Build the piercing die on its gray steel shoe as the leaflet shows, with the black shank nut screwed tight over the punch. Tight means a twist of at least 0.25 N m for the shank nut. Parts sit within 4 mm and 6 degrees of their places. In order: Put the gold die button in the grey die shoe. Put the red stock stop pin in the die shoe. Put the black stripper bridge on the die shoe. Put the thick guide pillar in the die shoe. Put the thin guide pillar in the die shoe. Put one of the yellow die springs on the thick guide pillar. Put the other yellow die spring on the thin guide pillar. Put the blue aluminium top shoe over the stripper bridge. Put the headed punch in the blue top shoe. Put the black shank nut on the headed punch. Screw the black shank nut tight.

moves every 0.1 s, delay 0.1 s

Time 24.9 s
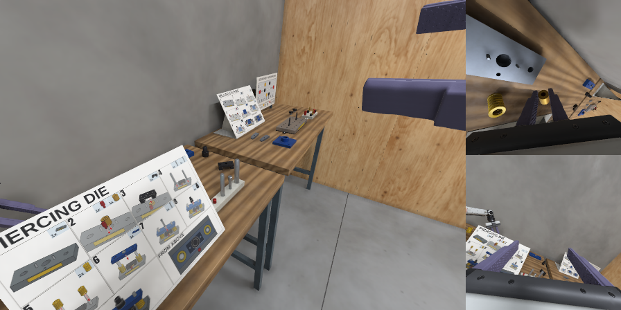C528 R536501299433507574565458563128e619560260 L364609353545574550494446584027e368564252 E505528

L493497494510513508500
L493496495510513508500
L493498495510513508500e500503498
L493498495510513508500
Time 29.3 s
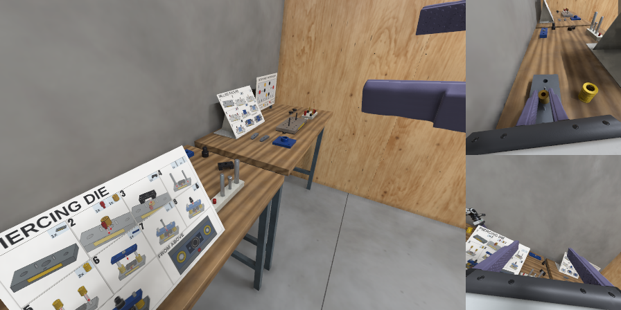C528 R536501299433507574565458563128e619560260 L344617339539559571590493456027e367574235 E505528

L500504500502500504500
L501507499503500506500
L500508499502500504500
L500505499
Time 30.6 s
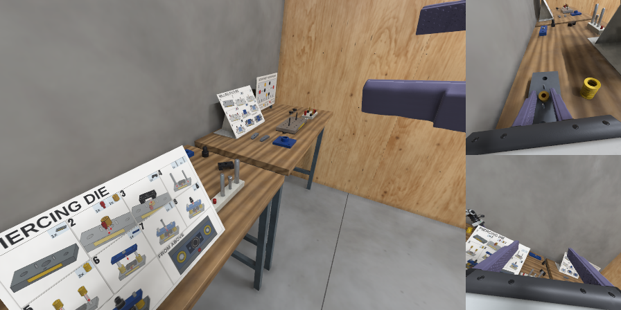C528 R536501299433507574565458563128e619560260 L344620338536559572590500456037e368577232 E505528

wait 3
Le506511504
Le510518508
Le511518510
Le512516512
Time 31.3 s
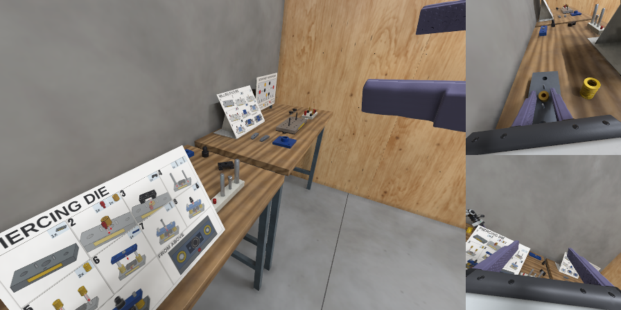C528 R536501299433507574565458563128e619560260 L344620338536559572590501455037e371582235 E505528

L500499500500500499497e511513512
L500494500e505506506
L500490500
L500488500
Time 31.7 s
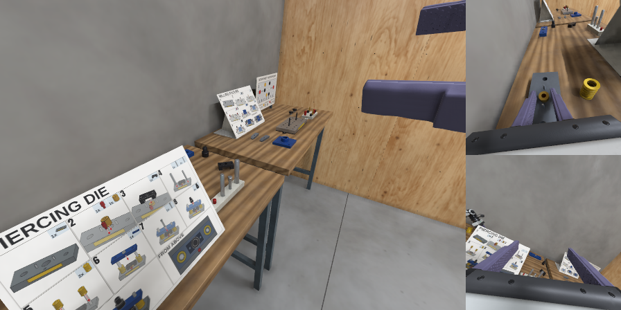C528 R536501299433507574565458563128e619560260 L344618338536559572590500456034e374585238 E505528

L503487500
L514484502
L525480504
L534473507499500500500
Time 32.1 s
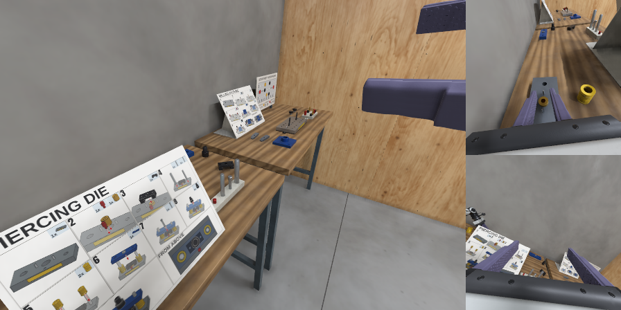C528 R536501299433507574565458563128e619560260 L348612339536559572590500456034e374586235 E505528

L539468510e503504497
L540466512
L539465514499500499500
L537463516
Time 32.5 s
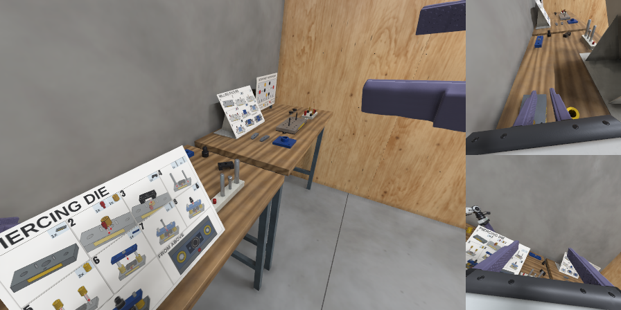C528 R536501299433507574565458563128e619560259 L367596344535561571590499456034e374586235 E505528

L536463518498500500500
L535463520498500500500
L534463521498500500500
L534464522498499500500e493472524
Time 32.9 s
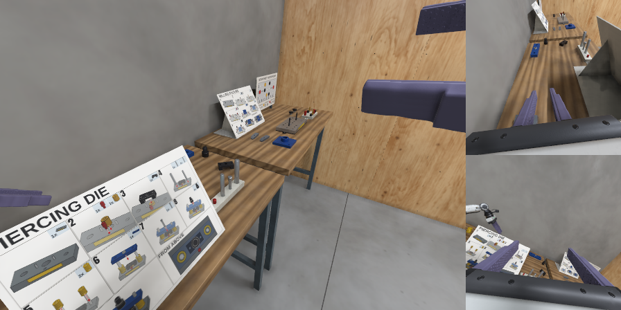C528 R536501299433507574565458563128e619560259 L381582352535563570590498457034e369576242 E505528

L533464522498499500500e497473528
L531466521498499500500e499472528
L529469521498498500500
L531470522498498500500
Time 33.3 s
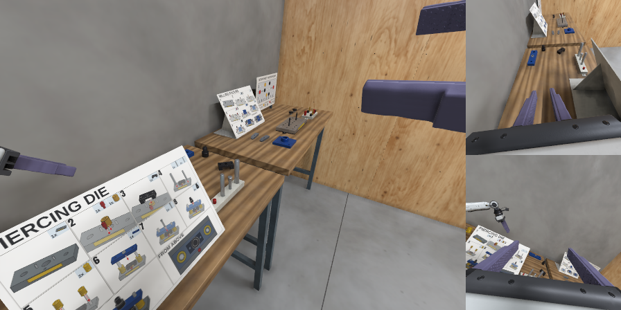C528 R536501299433507574565458563128e619560259 L395567361532566567591497459034e369564255 E505528

L534469523497498501500
L537469523497497502500
L540470522497496502500
L542474520497496502500
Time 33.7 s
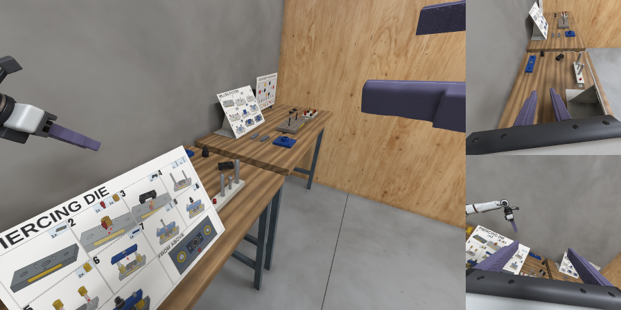C528 R536501299433507574565458563128e619560259 L412553372527571565593497464034e381557276 E505528

L544477518496495503500
L546482516496494503500
L549486513497493503500
L550493509497492503500
